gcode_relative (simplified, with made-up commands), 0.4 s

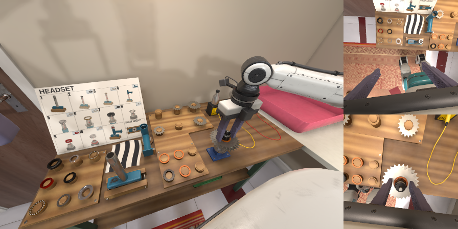R 315 -372 112, 0 0 -100, -19 -98 0, 52. L 304 154 385, 0 0 -100, 0 -100 0, 128. Base. Camera 146 -39 476, 68 -35 -64, -46 -89 0

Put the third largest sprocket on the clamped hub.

T1 G91 G1 X0.3 Y-0.3 Z22.1
